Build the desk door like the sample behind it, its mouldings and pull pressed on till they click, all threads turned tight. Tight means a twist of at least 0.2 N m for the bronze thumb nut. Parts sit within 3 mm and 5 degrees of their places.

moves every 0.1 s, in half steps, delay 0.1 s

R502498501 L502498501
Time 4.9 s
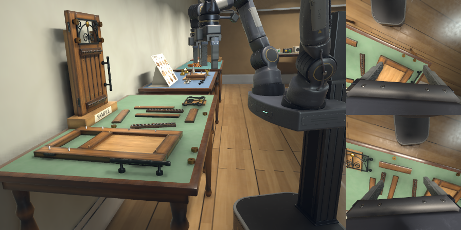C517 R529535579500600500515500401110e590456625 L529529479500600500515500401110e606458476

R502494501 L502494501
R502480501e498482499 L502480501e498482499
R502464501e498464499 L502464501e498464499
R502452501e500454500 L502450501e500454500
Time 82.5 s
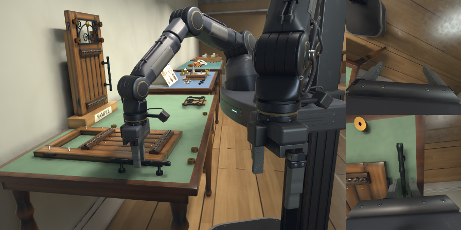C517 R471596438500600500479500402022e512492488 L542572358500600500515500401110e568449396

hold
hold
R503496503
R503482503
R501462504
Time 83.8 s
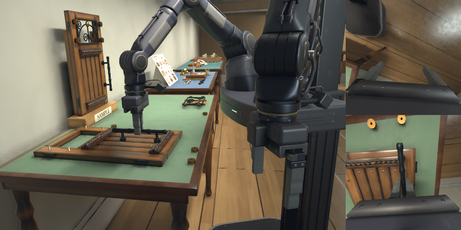C517 R468579466500600500477500403013e511470505 L541573358500600500515500401110e568449396

R492494608
R494494609500502500500
R495494607
R492494608
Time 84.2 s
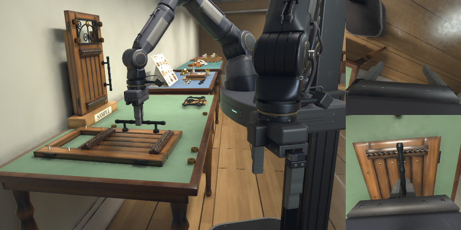C517 R466579489500600499476499403013e509463519 L541572358500600500515500401110e568450396

R493496606500502500500
R493500606
R494510605
R493522598500502500500
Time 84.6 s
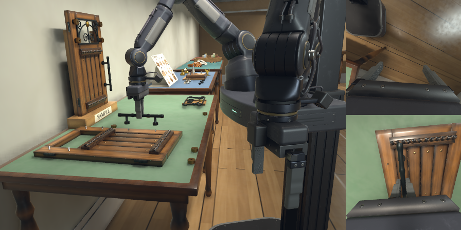C517 R464579511500600499475499403013e508459533 L541572358500600500515500401110e568450395

R497534566
R499538531
R502526509
R501508502
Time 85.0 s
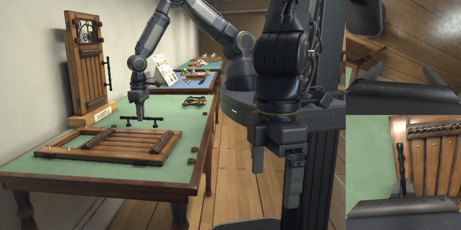C517 R463586523500600499475499403013e504462541 L541572359500600500515500401110e568450395

hold
hold
R502500501
R502506501
R502514501
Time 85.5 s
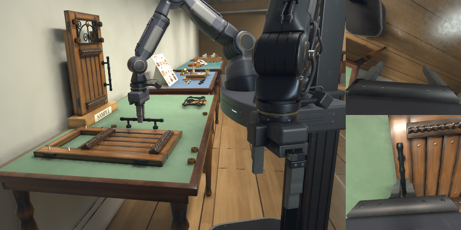C517 R463587523500600499475499403013e504463540 L541572359500600500515500401110e568450395

R501518502
R502512501
hold
hold
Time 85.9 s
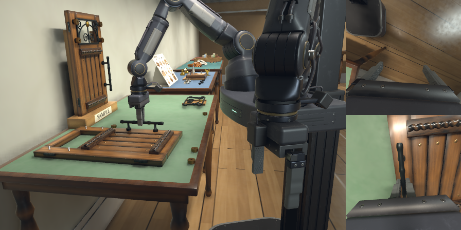C517 R463590523500600500475499403013e502465540 L541572358500600500515500401110e568450395

R504500501
hold
R504506501
R502512501
R502518501
R502522501
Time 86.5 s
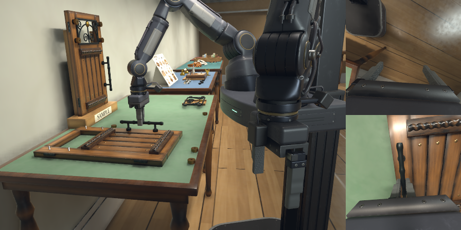C517 R463590523500600500475500403013e502465540 L542572359500600500515500401110e568450395

hold
hold
hold
R501510502
R501500502
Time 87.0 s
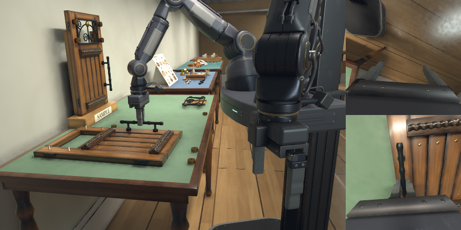C517 R463590523499600500474499403013e502466540 L542573358500600500515500401110e567450395

R502496501
R502492501
hold
hold
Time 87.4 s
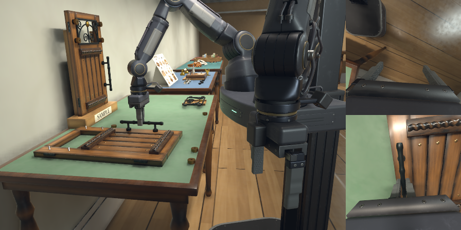C517 R463590523499600500474499403013e502465540 L541572359500600500515500401110e568450395

R502494501500500500529
hold
hold
hold
hold
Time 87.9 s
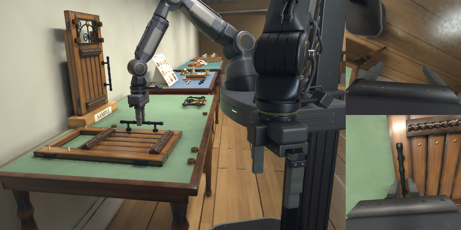C517 R463590523499600500474499403033e502465540 L542572359500600500515500401110e568449395

hold
R501496502
R503480503
R504462507
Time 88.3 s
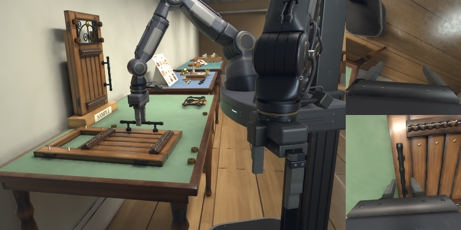C517 R463589523499600500474500403042e502465540 L541572358500600500515500401110e568450395

R514448529
R527442554
R541458579
R547478594501498498500
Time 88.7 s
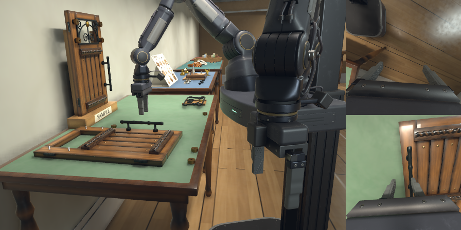C517 R467578531499600500474499403042e509457545 L542572358500600500515500401110e568450395

R549494600
R549500600
R552502604
R552502604500498500500
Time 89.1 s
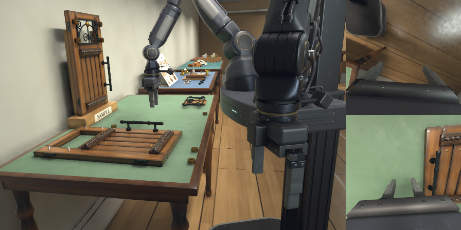C517 R477577552500600500475500403042e516451558 L541572359500600500515500401110e568450395

R550504599
R549504600
R550502599
R552502604500498500500
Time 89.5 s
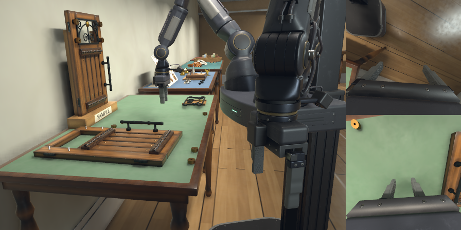C517 R488578574500600500476500403042e523450571 L541572359500600500515500401110e568450395

R551504601
R550504599
R550502599
R550502599
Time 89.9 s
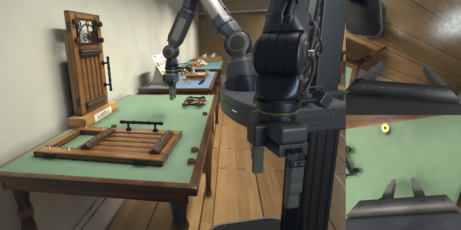C517 R498579596500600499477499403042e531450583 L541572359500600500515500401110e568450395

R549502600
R551504601500498500500
R552504599
R550502599
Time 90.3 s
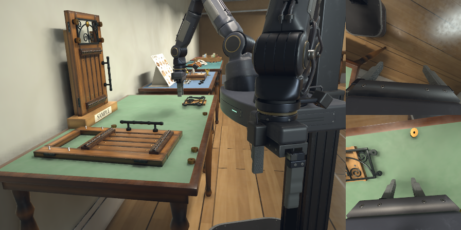C517 R509579618500600499478499402042e538452592 L541572359500600500515500401110e568450395

R550502599502498501500
R552504599
R552504599
R551502601
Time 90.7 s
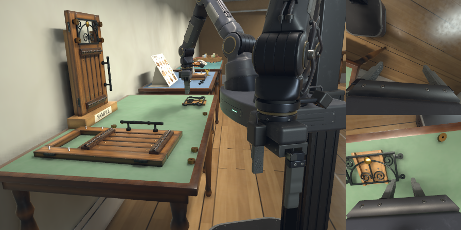C517 R519580639500600500479500402042e544457600 L541572359500600500515500401110e567450395

R551502601
R550504597500498500500
R540502577
R529500557
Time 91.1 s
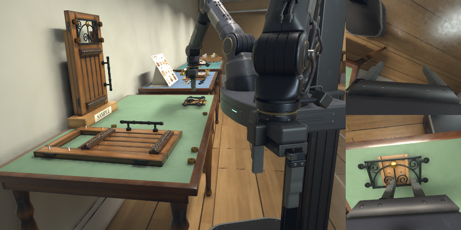C517 R530581660500600499480499402042e548465609 L541572359500600500515500401110e567450395

R514500529
R507500511
hold
R501498498
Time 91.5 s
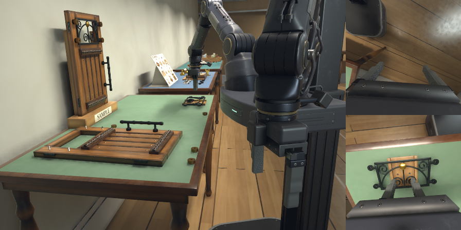C517 R532581666500600500480500402042e550468613 L541572359500600500515500401110e567450395

hold
hold
R501498496
hold
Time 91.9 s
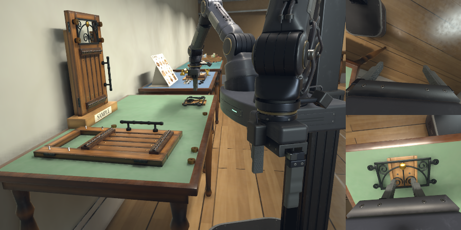C517 R532581666500600500480500402042e550468613 L541572359500600500515500401110e567450395

hold
hold
R502526501
R502554501
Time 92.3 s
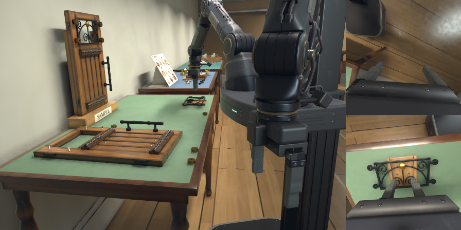C517 R532581666500600500480500402042e550468612 L541572359500600500515500401110e567450395

R502574501
R502572501
R502556499
R502536501
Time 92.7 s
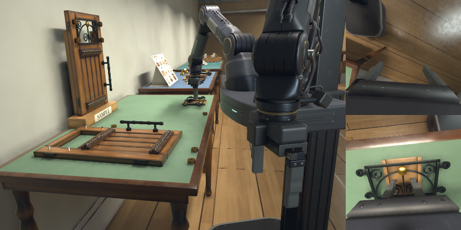C517 R532597666500600499480499402042e548477617 L541572359500600500515500401110e567450395

R500516500
hold
hold
R502498499
hold
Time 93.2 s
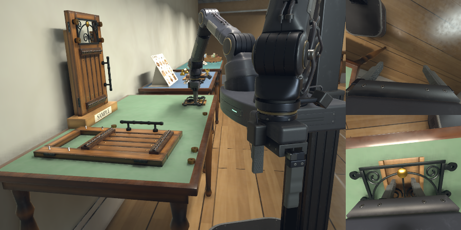C517 R532600666500600500480500402042e547481619 L541572359500600500515500401110e567450395

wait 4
R502498501500500500460
R502498501500500500460
R502498499500500500460
hold
hold
R502500501500500500470
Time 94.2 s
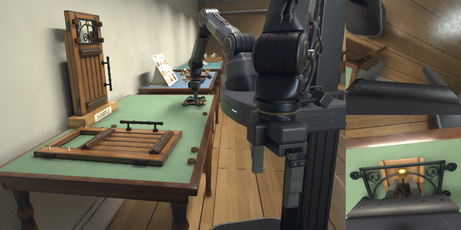C517 R532600666500600500480500402023e548480619 L541572359500600500515500401110e567450395

hold
hold
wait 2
R502490499
R501472498
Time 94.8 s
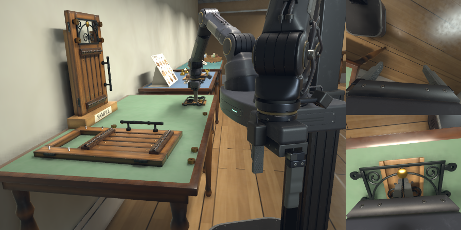C517 R532600666500600500480500402005e548481619 L541572359500600500515500401110e567450395

R493452483500492500500
R480438456502478501500
R468442432501466502500
R460458413499458502500
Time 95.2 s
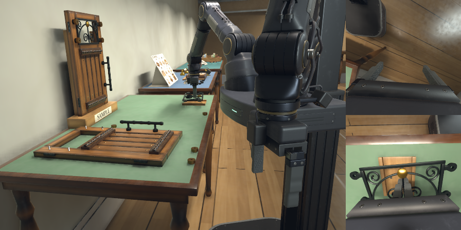C517 R530590660500600501490501400005e548473615 L541572359500600500515500401110e567450395

R457478401498454499500
R453488398498454499500
R453492398500454500500
R453492398500452500500
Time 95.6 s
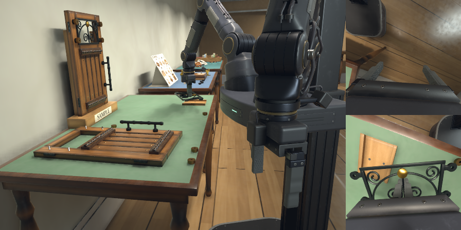C517 R520586639500600500524500403005e545462606 L541572359500600500515500401110e567450395

R455492401498452499500
R453492398498452501500
R455494399499452502500
R455492401500454500500
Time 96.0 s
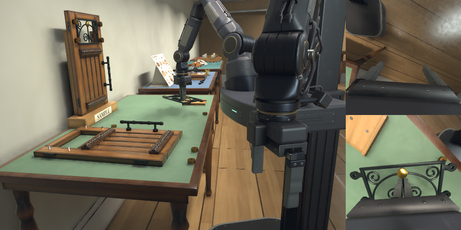C517 R510586617500600500557500418005e540457599 L541572359500600500515500401110e567450395

R455492401500454500500
R455494401498454499500e468496474
R457494401498454499500e468498474
R453492400500452500500
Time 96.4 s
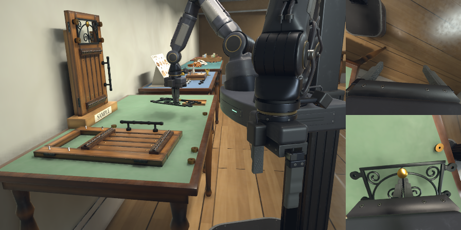C517 R500585595501600500582499443005e533455592 L541572359500600500515500401110e567450395

R455492401499452502500
R453494398498452501500
R457494401498454499500
R453494398500452500500
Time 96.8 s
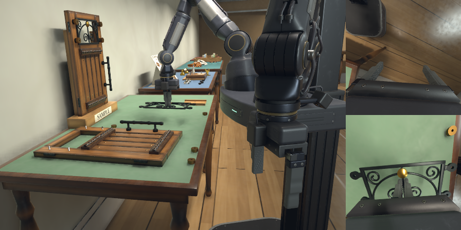C517 R490584574500600500597499476005e525455585 L541572359500600500515500401110e567450395

R454492403499454502500
R453492400499454502500
R454492403499454502500
R453494398498452499500
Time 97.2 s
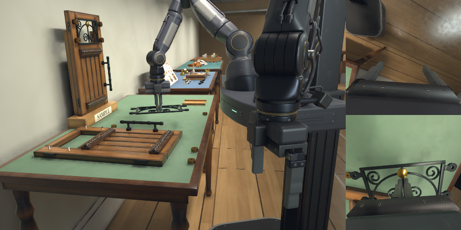C517 R479583552500600500599500511005e516458576 L541572359500600500515500401110e567450395

R455494401498452499500
R454492403499454502500
R454492403499454502500
R455492401499454502500
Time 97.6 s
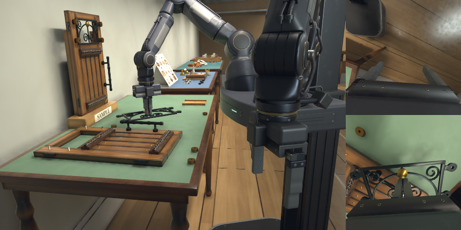C517 R469582530500600500589500546005e507464567 L541572359500600500515500401110e568449395

R456494403499454502500
R454492403498452499500
R454492403498452499500
R453492400499454502500
